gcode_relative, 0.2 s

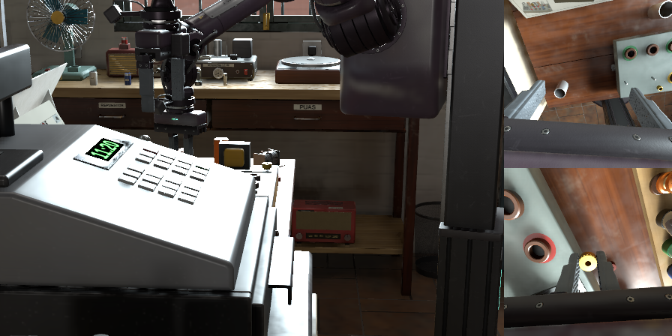R 550 -148 90, -1 1 -100, 100 -8 -1, 22. L 409 251 313, 0 0 -100, -2 -100 0, 110. Base. Camera -175 1540 561, 30 -92 -26, -95 -31 0

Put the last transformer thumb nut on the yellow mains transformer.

T1 G91 G1 X-12.6 Y-19.3 Z3.7 A0.0 B-0.1 C8.1 S8.8
